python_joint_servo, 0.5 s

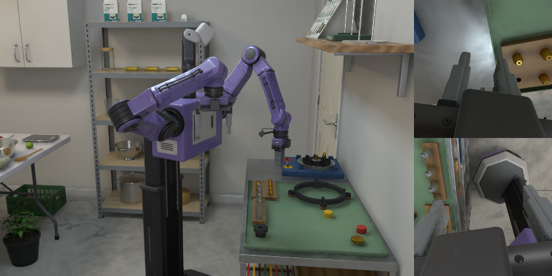R joints 152 73 67 120 65 147 -135, 345 -295 359, 0 0 -100, -81 -59 0, 94. L joints 156 16 9 128 -24 -39 44, 396 227 103, 0 0 -100, 3 -100 0, 31. Torso joints 758. Base. Camera 1060 -1536 705, -50 83 -25, 86 51 0
right.servo_j([2.646, 1.268, 1.168, 2.097, 1.138, 2.557, -2.348])
right.gripper.move(0.094)
left.servo_j([2.718, 0.273, 0.163, 2.240, -0.421, -0.687, 0.764])
left.gripper.move(0.031)
torso.move(0.758)
base.move(0.000, 0.000, 0.000)

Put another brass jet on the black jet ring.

right.servo_j([2.645, 1.268, 1.170, 2.098, 1.140, 2.555, -2.345])
left.servo_j([2.623, 0.004, 0.456, 2.272, -0.397, -0.522, 0.933])
